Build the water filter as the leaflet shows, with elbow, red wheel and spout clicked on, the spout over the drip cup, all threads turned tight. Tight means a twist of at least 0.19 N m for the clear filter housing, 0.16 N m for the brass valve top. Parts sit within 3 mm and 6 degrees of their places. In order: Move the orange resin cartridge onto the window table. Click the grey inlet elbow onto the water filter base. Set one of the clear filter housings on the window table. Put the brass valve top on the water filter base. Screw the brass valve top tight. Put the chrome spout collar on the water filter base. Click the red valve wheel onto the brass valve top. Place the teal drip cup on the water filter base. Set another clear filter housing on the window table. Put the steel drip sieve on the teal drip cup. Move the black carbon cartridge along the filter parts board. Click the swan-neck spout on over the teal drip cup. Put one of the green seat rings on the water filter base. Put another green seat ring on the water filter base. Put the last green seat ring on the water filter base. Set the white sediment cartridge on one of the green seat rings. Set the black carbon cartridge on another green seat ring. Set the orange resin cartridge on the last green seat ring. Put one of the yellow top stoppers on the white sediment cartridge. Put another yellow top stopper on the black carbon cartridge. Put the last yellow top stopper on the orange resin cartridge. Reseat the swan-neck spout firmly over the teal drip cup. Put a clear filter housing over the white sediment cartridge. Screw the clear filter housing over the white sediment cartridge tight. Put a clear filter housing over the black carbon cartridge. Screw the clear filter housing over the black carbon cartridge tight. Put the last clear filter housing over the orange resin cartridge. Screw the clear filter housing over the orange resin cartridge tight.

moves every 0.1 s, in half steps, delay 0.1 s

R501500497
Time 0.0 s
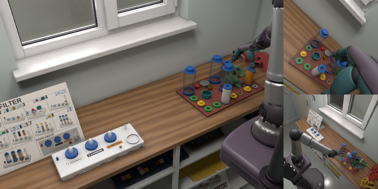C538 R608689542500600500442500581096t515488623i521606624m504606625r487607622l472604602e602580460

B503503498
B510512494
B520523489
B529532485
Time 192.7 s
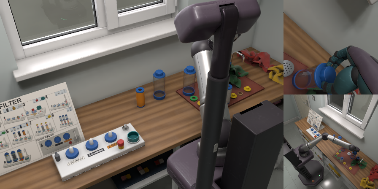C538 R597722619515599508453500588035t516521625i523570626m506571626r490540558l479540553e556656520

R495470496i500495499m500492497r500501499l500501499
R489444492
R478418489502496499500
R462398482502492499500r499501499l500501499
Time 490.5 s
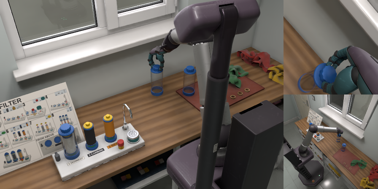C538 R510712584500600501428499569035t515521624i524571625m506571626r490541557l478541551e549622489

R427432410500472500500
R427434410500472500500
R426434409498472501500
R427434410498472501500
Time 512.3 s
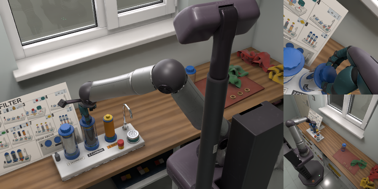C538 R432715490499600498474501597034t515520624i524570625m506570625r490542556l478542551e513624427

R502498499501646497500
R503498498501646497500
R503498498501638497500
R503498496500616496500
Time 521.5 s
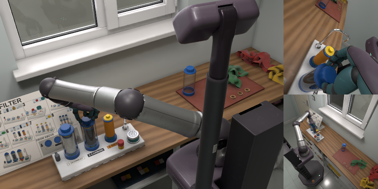C538 R432715491500600500593500538039t514518624i524572625m506573626r490543555l478542551e485653435

R502492495500406500500t501495500m500507500r500496505l501497504
R503494496500382500500r500498506l501499505
R503496496502368499500r500499504
R503498496502362499500m500499500l500500503
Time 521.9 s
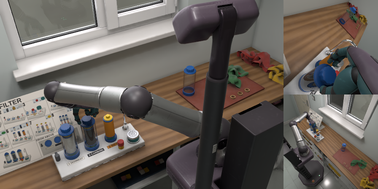C538 R432715491500600499558501581056t515511624i524582625m506583626r490540562l478539556e496639425

R502498495502360499500r500500502
R503498496500360500500r500500502l500500502
R503500496501360502500r500500502
R504500495501364502500r500500502l501500501
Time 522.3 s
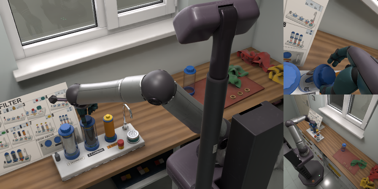C538 R432715491501600499491501600055t515511624i524582625m506582626r490540564l478539558e509627425

R503498494501380502500
R503496496501398502500
R501494497501412502500
R502494499499418503500e541488598
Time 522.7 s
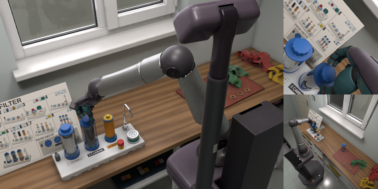C538 R432715490501600499427502568055t515511624i524582625m506582626r490540566l479539559e522617441

R502494499499420503500
R503496501499420503500e532506602
R502496499499418503500
R502496499499404503500
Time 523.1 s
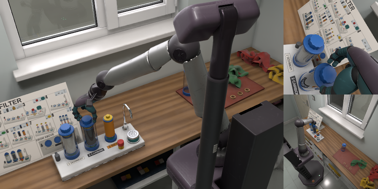C538 R432715490502600500404501527055t515511624i524582625m506582626r490540566l479539559e529616458

R502494499497388502500
R502492499497374502500
R503492501495366503500
R503494501497362502500
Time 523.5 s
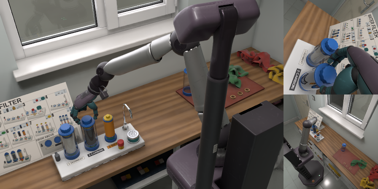C538 R432715490502600501406502466055t515511624i524582625m506582626r490540566l479539559e531622479

R504496503497362502500e430596583
R504498503497378502500
R505500502497402499500
R505500502497438499500
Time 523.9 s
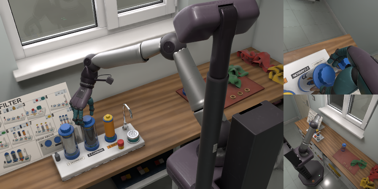C538 R432714490500600501458501409055t515511624i524582625m506582626r490540566l479539559e521636494

R504498500499468498500
hold
hold
hold
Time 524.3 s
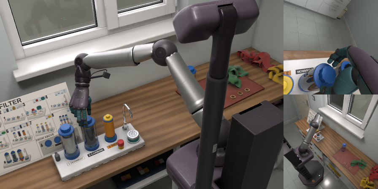C538 R432715490500600500484500401055t515511624i524582625m506582626r490540566l479539559e516642496

Rt500504500i500496500m500496500
R503500498t500505500i500495500m500495500
R503502498t500505500i500495500m500495500
Rt500504500i500495500m500494500
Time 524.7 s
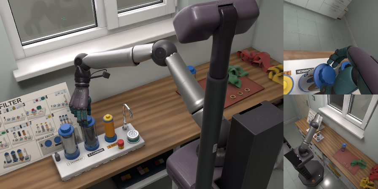C538 R432715490501600500484500401048t515515624i524578625m506578626r490540566l479539559e515643496

R503502501t500504500i500495500m500494500
R503502501t500504500i500495500m500494500
Rt500504500i500495500m500494500
R502502499500504500500t500504500i500495500m500499499
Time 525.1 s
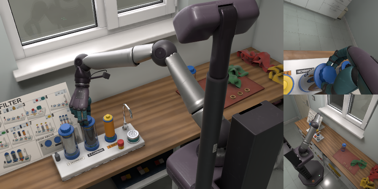C538 R432715490501600500484500401038t515519624i524572625m506572626r490540566l479539559e515643496

R503502498500528500500t500499500i500498500m500500499
R503500501500558500500t500507499i499498500m500495499r500500499
R503500498501592502500t501516497i499494499m500491498r500500497l500500497
R502498499501616502500t502520496i498492498m500489497
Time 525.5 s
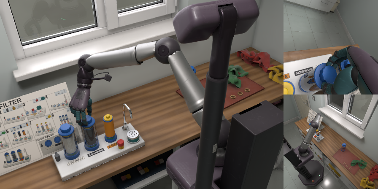C538 R432716490501600500465500406036t515520624i524571626m506571625r490540566l479539559e518640496

R502500499501630502500t502521495i499491498m499489497r500500497
R502500499500634500500r500500497l501500498
R503500501501632502500i499492498l501501498
R504500500501626502500r500500497l501501498
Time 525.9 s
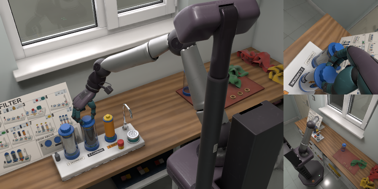C538 R432716490501600500410501456034t515521624i524569625m506570625r491540562l479539556e529626485

R504500500501612502500r500500497l500500498
R504500500501596502500
R503500498500586500500i499491498r499501497l500500498
R503500498502580499500e467492388
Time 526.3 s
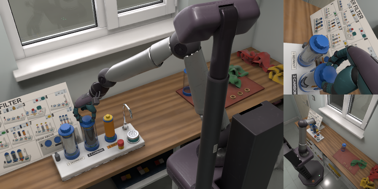C538 R432716490500600499402500519034t515521624i524570625m506570625r491540559l479540553e530617465

R503500498502580499500e463502397
R502500499502580499500r500501499l500501499
R502500499502582499500
R502500499502596499500
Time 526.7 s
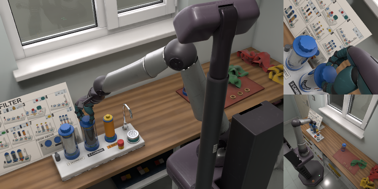C538 R432716490500600498426501567034t515521624i524570625m506570625r490541557l478541552e522617443

R502498499503614498500r500502499l500501499e429550393
R502498499503628498500
R503498501503636498500
R503498501502638499500
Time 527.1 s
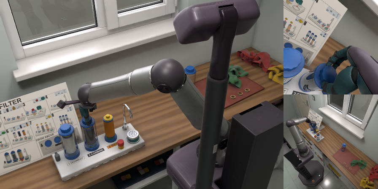C538 R432716490499600499477501597034t515521624i524570625m506570625r490543556l478542551e514623430

R503498498502636499500
R503498498501620497500t505521495
R505498497501596497500t508522495i498493498
R505498497498562497500t511521495
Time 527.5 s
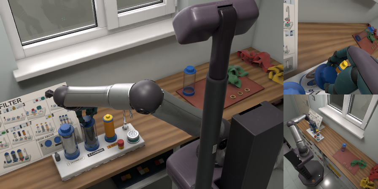C538 R432716491499600500550500587033t508521624i525568625m506571626r490543556l478542551e498637424

R507498496499534498500t513521495m500488496
hold
Rt516521495
hold
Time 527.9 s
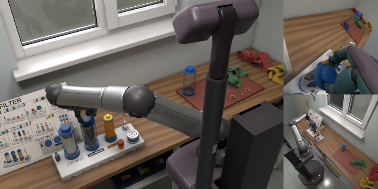C538 R432716491500600501566500575033t508522623i524568625m507571626r490543556l478542551e492643427

hold
R503496498t510513498i498495499m499493498
Rt501502500i500499500m500499500
Rt500498500i500502500m500502500
Rt500496500i500504500m500504500
Rt501493500i500508500m500508500r500499501l500499501
R502498499t504490500i499512500m499510499r500499502
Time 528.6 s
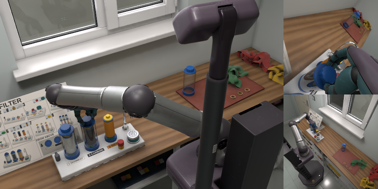C538 R432716490500600500567500575039t508519624i525572625m507574626r490543556l478542551e492643427

Rt505494500i499509500m499507499r500498506l501498505
Rt505497500i499504500r500499504l500499504
R503494498i500501500l501499506
R504478500t502500501r500498503
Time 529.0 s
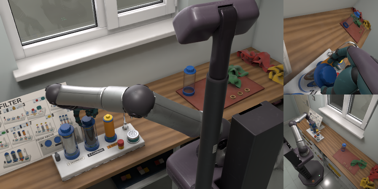C538 R432716490500600500567500574056t513511624i524582625m507582625r490541561l478540555e492644427

R505456502r500498503l501499503
R511436508500498500500r500499503
R522426515500494500500l500500501
R543432531500488500500r500501501l500500501
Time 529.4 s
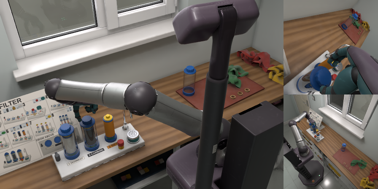C538 R433709491500600500566500575056t515511625i524582625m507582625r490539564l479539559e494642428

R563446547500482500500r500501501
R584460563500478500500r500501501
R594470574500474500500r500500501
R601476579500472500500
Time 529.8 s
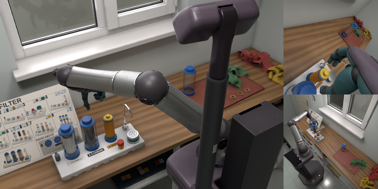C538 R443700500500600500558500581056t515511625i524582625m507582625r491540565l479539560e502632429

R604480579500472500500
R605482581500472500500
R606482583500472500500
R606484583502472499500
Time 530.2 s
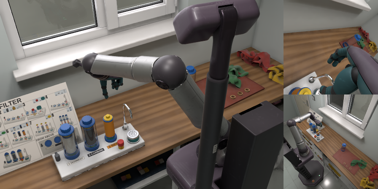C538 R460696514500600499543501590056t515511625i524582625m507582625r491540566l479539560e515622432

R605486581502472499500
R605488581500472500500
R605490581500472500500
R606492583501472502500
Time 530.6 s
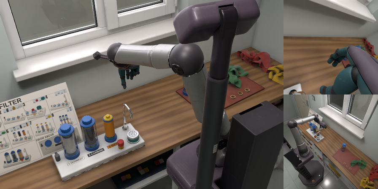C538 R478694529500600499527501596056t515511625i524582625m507582625r491540566l479539560e528615438

R605494581503472501500
R605496581503472501500
R605496581500472500500
R606498583500472500500
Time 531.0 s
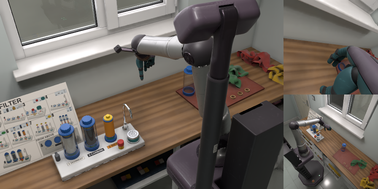C538 R495694543500600500511500599056t515511625i524582625m507582625r491540566l479539560e538611444

R606500583500470500500
R606502583503470501500
R606504583503470501500
R606504583503472501500
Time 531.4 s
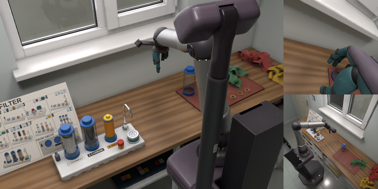C538 R513694557500600499493501600056t515511625i524582625m506582625r491540566l479539560e542611450

R606506583500472500500
R606510583500472500500
R606512583501470502500
R608514582503470501500
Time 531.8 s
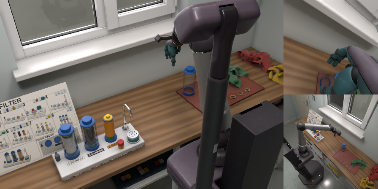C538 R532696574500600499475501597056t515511625i524582625m506582625r491540566l479539560e545613466

R605514581503472501500e529528594
R599518575503472501500e531534593
R588524568501476502500e534536589
R571534554500480500500
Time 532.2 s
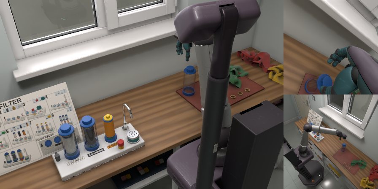C538 R547698586500600499461501592056t515511625i524582625m506582625r491540566l479539560e549617478

R554542539500486500500
R533542523
R518534511503496501500
R508520502
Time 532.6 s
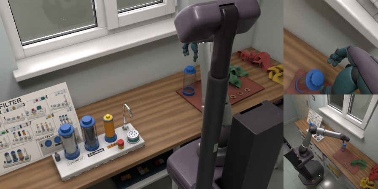C538 R556705593500600499454501589056t515511625i524582625m506582625r491540566l479539560e554622490

R502510499
hold
hold
hold
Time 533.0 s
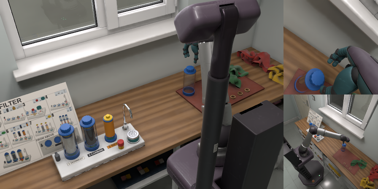C538 R556707594500600500453500588056t515511625i524582625m507582625r491540566l479539560e555623491

hold
hold
R500498496
R498498497
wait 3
R501510497
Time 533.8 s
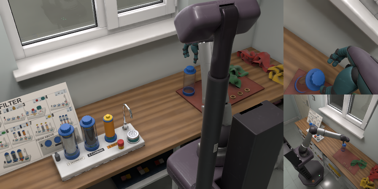C538 R556707593500600500453500588056t515511625i524582625m507582625r491540566l479539560e555623491

R501524497
R500542496499498498500
R501552497
R501556497
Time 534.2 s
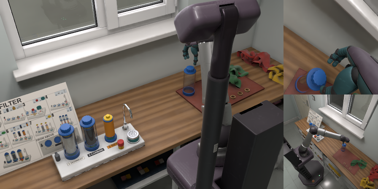C538 R556711593500600500453500588056t515511625i524582625m507582625r491540566l479539560e555624492

R501552497
R499542498
R501530497
R501518497
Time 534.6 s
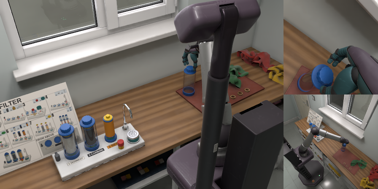C538 R556720593500600499452501588056t515511625i524582625m507582625r491540566l479539560e556626495

hold
hold
hold
Rt500504500i500495500m500495500
hold
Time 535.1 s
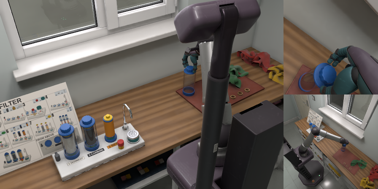C538 R556722593500600500452501588056t515511625i524582625m507582625r491540566l479539560e557626496

Rt500504500i500495500m500495500
Rt500504500i500495500m500495500
Rt500504500i500495500m500495500
Rt500504500i500495500m500495500
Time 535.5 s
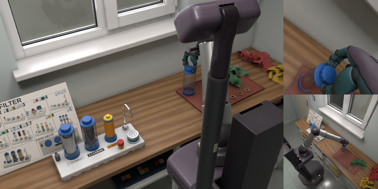C538 R556722593500600500452501588046t515516625i524576625m506576625r491540566l479539560e557626496

Rt500505500i500495500m500495500
Rt500505500i500495500m500495500
Rt500501500i500499500m500499500
Rt500505498i499498499m500499499
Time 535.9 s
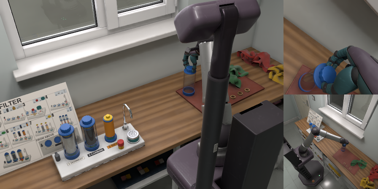C538 R556722593500600500452501588036t515520624i524571625m506571625r491540566l479539560e557626496

Rt501510498i499496499m500497499r499501498l500500498
Rt501513498i499494499m500495499r500500497l501500497
Rm500494498
Ri499493499r500500497l501501497
Rr500500497
Rt501512498l500500498
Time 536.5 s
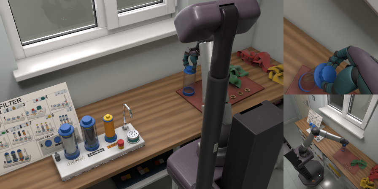C538 R556722593500600500452501588035t515521625i524571625m507571625r491540562l479539556e557626496

Rr500500497l500500498
hold
Rr500501497l500501498
R498488497
R496472493
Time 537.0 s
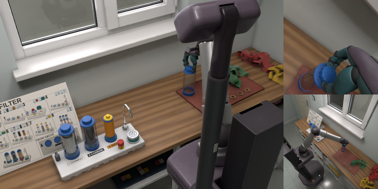C538 R556722593500600500452501588035t515521625i524570626m507571625r491540558l479540553e557626496

R488448486501496502500r499501499l500501498
R474428473501490502500
R456420458500484500500
R436422442500476500500r500502499
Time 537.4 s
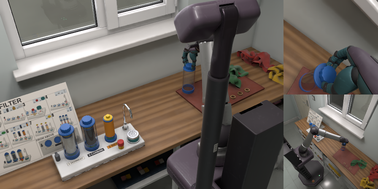C538 R553714591500600500449500586035t515521625i523570626m507571625r490541557l478541551e556622490

R422430429500472500500
R413438423500468500500
R411442419500468500500
R408444418500466500500
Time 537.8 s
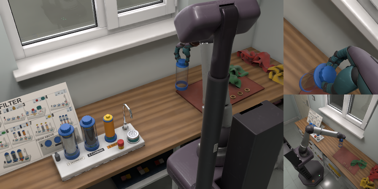C538 R542703581500600500438500578035t515521625i523570626m507571625r490543556l478541551e554617480

R411444419500468500500
R408444418497466499500
R411444419497468499500
R411444419498466501500
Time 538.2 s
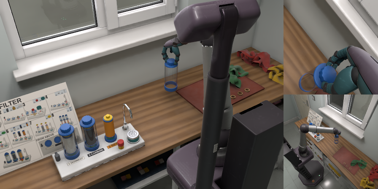C538 R524693565501600500422500562035t515521625i523570626m507571625r490543556l478541551e554612466

R411444419498468501500
R411444419500466500500
R411444419500468500500
R411444419500466500500
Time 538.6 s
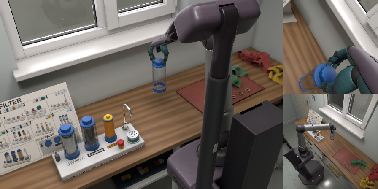C538 R510685553501600500412501548035t515521625i523570626m507571625r490543556l478541551e555610460

R411444419498468501500
R411444419498468501500
R411446419500468500500
R410448417500466500500
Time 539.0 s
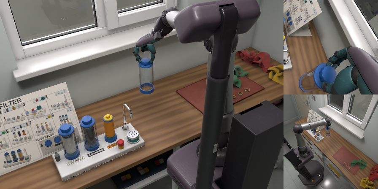C538 R495675539501600500405501530035t515521625i523570626m507571625r490543556l478541551e555609454

R409454416500466500500
R408464414498466501500
R406476413498464501500
R406488413498464501500
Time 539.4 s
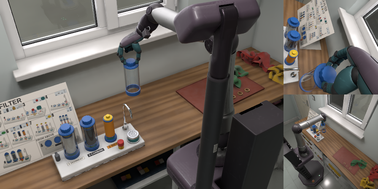C538 R479668525501600500401501511035t515521625i523570626m507571625r490543556l478541551e555609452

R407500415500464500500
R412512421500468500500
R424524430500472500500
R441534444499478503500
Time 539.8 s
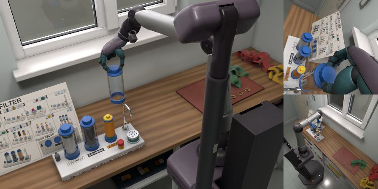C538 R463667510502600500401502489035t515521625i523570626m507571625r490543556l478541551e551610455

R459538459499484503500e477506508
R475536472501490502500
R487524484500494500500
R498512492
